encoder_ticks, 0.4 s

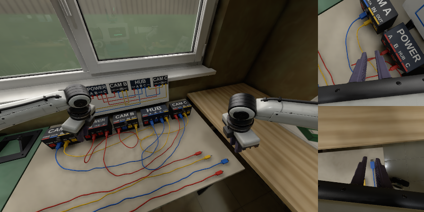R joints 96 50 -105 116 76 -98 146, 422 -307 126, 7 -38 -92, -99 -16 0, 23. L joints 76 63 -82 113 68 -106 138, 413 394 125, -1 39 -92, 100 1 0, 23. Torso joints 290. Base. Camera 154 7 563, 76 7 -65, 9 -100 0
3136,2618,850,3364,2908,938,3714,23,2915,2766,1116,3332,2818,844,3621,23,290,0,0,2048

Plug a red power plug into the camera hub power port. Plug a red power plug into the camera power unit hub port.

3135,2617,850,3364,2908,938,3714,23,2916,2767,1116,3333,2818,843,3622,23,290,-17,0,2097
